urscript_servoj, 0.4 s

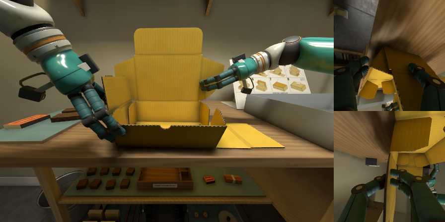R joints 62 55 -23 86 115 -62 -150, 594 -132 142, 21 89 -40, -98 19 -10, 0, tips 0 -7 143, 12 8 144, -12 7 144. L joints 119 79 -105 134 -107 41 107, 443 124 74, 33 -37 -87, 91 36 19, 89, tips 0 52 147, 12 -53 148, -12 -54 148. Torso joints 429. Base. Head 0 17. Camera 196 0 169, 96 0 -30, 0 -100 0
servoj([1.0734, 0.9680, -0.3971, 1.5026, 2.0028, -1.0880, -2.6242]) # right
rq_move(255) # right
set_thumb([0.000, -0.007, 0.143]) # right
set_index([0.012, 0.008, 0.144]) # right
set_middle([-0.012, 0.007, 0.144]) # right
servoj([2.0807, 1.3846, -1.8307, 2.3355, -1.8722, 0.7215, 1.8709]) # left
rq_move(76) # left
set_thumb([0.000, 0.052, 0.147]) # left
set_index([0.012, -0.053, 0.148]) # left
set_middle([-0.012, -0.054, 0.148]) # left
set_torso([0.429])
set_base([0.000, 0.000, 0.0000])
set_head([-0.0016, 0.3003])

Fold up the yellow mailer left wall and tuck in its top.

servoj([1.0710, 0.9640, -0.4061, 1.5011, 1.9948, -1.0878, -2.6244]) # right
set_thumb([0.000, 0.017, 0.128]) # right
set_index([0.012, -0.015, 0.131]) # right
set_middle([-0.012, -0.008, 0.137]) # right
servoj([2.1326, 1.3026, -1.7917, 2.3629, -1.9750, 0.9039, 2.1042]) # left
rq_move(103) # left
set_thumb([0.000, 0.045, 0.146]) # left
set_index([0.012, -0.047, 0.147]) # left
set_middle([-0.012, -0.046, 0.147]) # left
